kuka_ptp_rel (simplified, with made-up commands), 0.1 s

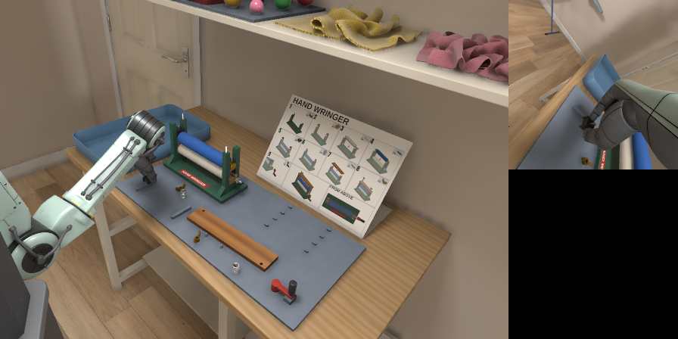R joints 52 4 112 32 -89 -77, 453 -302 88, 14 -29 -95, 90 43 0, 8, tips 19 36 149, 21 74 150, 8 53 76, -14 51 68. Torso joints 727. Base. Camera -455 -267 713, 77 -32 -56, -34 -94 6

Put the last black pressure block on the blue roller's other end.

PTP_REL {A1 1.55, A2 2.77, A3 -1.31, A4 0.97, A5 -2.15, A6 -0.31}
GRIP(0.0)
